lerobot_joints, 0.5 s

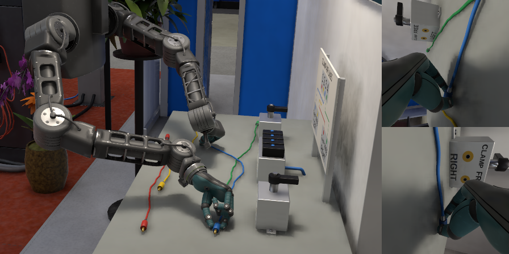R joints 27 48 -42 82 -12 -57 21, 631 -514 861, 16 -81 -57, 99 16 5, 5, tips 14 32 125, 16 60 126, 6 44 75, -10 40 65. L joints 76 -14 -118 49 71 -115 97, 482 39 863, -49 50 -71, -69 -72 -4, 5, tips 14 -32 125, 15 -60 126, 6 -44 74, -10 -40 66. Torso joints 380. Base. Camera 815 -1644 1518, -21 92 -33, 97 24 3
{"right_j1.pos": 27.5, "right_j2.pos": 48.4, "right_j3.pos": -41.9, "right_j4.pos": 82.5, "right_j5.pos": -12.0, "right_j6.pos": -56.5, "right_j7.pos": 20.5, "right_grip.pos": 5, "right_thumb_x.pos": 14.0, "right_thumb_y.pos": 32.2, "right_thumb_z.pos": 124.6, "right_index_x.pos": 15.6, "right_index_y.pos": 60.1, "right_index_z.pos": 126.3, "right_middle_x.pos": 6.2, "right_middle_y.pos": 43.5, "right_middle_z.pos": 74.7, "right_ring_x.pos": -10.1, "right_ring_y.pos": 39.7, "right_ring_z.pos": 65.5, "left_j1.pos": 76.2, "left_j2.pos": -13.7, "left_j3.pos": -117.6, "left_j4.pos": 49.5, "left_j5.pos": 71.1, "left_j6.pos": -114.7, "left_j7.pos": 97.1, "left_grip.pos": 5, "left_thumb_x.pos": 13.7, "left_thumb_y.pos": -32.3, "left_thumb_z.pos": 124.7, "left_index_x.pos": 15.5, "left_index_y.pos": -60.4, "left_index_z.pos": 126.0, "left_middle_x.pos": 6.4, "left_middle_y.pos": -43.6, "left_middle_z.pos": 74.1, "left_ring_x.pos": -10.0, "left_ring_y.pos": -40.4, "left_ring_z.pos": 65.7, "t1.pos": 379.6, "forward.pos": 0.0, "left.pos": 0.0, "turn_left.pos": 0.0}

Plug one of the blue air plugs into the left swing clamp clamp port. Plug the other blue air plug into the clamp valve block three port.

{"right_j1.pos": 27.7, "right_j2.pos": 49.2, "right_j3.pos": -41.9, "right_j4.pos": 83.6, "right_j5.pos": -10.7, "right_j6.pos": -56.5, "right_j7.pos": 19.0, "right_grip.pos": 1, "right_thumb_x.pos": 17.2, "right_thumb_y.pos": 52.7, "right_thumb_z.pos": 117.0, "right_index_x.pos": 18.7, "right_index_y.pos": 40.2, "right_index_z.pos": 117.4, "right_middle_x.pos": 6.2, "right_middle_y.pos": 43.7, "right_middle_z.pos": 68.9, "right_ring_x.pos": -10.1, "right_ring_y.pos": 39.9, "right_ring_z.pos": 60.0, "left_j1.pos": 77.1, "left_j2.pos": -13.2, "left_j3.pos": -117.4, "left_j4.pos": 51.1, "left_j5.pos": 70.9, "left_j6.pos": -114.9, "left_j7.pos": 96.9, "left_grip.pos": 0, "left_thumb_x.pos": 15.9, "left_thumb_y.pos": -48.8, "left_thumb_z.pos": 119.0, "left_index_x.pos": 17.7, "left_index_y.pos": -45.3, "left_index_z.pos": 120.0, "left_middle_x.pos": 6.5, "left_middle_y.pos": -43.8, "left_middle_z.pos": 68.7, "left_ring_x.pos": -10.0, "left_ring_y.pos": -40.4, "left_ring_z.pos": 60.2, "t1.pos": 379.6, "forward.pos": -0.1, "left.pos": 0.0, "turn_left.pos": 0.0}
